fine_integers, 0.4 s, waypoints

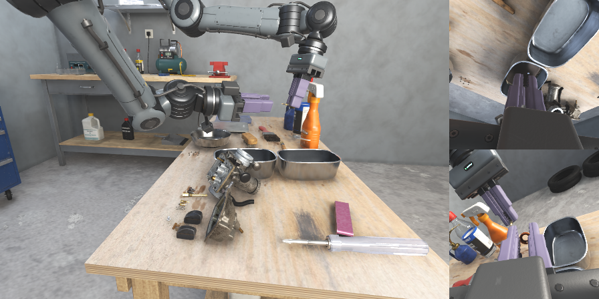R 464 -9 189, 93 37 -6, 32 -87 -38, 15. L 543 59 184, -25 -12 -96, 44 -90 0, 5. Base. Camera 440 -631 276, -11 94 -32, 99 12 1
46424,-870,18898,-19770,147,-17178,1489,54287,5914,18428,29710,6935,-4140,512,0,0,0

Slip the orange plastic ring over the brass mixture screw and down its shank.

48826,2720,19144,-18889,547,-17695,900,54340,5758,18451,29671,6629,-4401,447,-6,-1,0
